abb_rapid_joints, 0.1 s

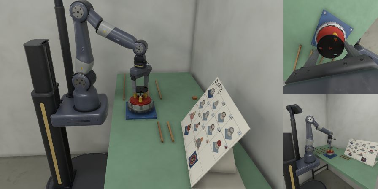R joints 13 10 105 0 65 32, 376 -71 145, -1 0 -100, -71 -71 1, 86. Torso joints 469. Base. Camera 323 -1191 653, 5 90 -44, 100 -5 0
MoveAbsJ [12.6,10.1,105.0,-0.2,65.5,32.4], vmax, fine, tool0;
g_MoveTo 85.5;
Set_torso [469.2];
Set_base [0.0,0.0,0.0];

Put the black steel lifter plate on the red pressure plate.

MoveAbsJ [12.8,10.1,105.3,-0.2,65.2,32.3], vmax, fine, tool0;
g_MoveTo 69.4;
Set_base [0.0,-0.1,0.0];
